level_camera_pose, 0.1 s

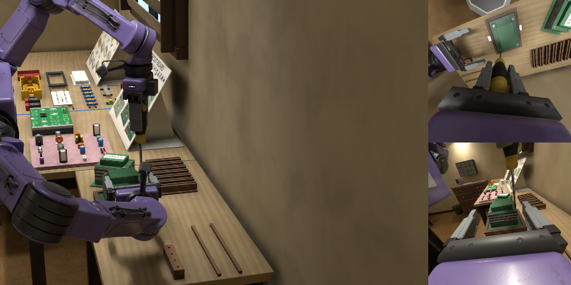R -194 669 1529, -27 0 96, 96 0 27, 94. L -176 549 1610, -1 100 0, 21 0 98, 34. Base. Camera 1591, 1 35 94, 100 -2 0
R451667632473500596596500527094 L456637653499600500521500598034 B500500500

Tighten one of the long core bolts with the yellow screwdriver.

L457637653500600500459500591000
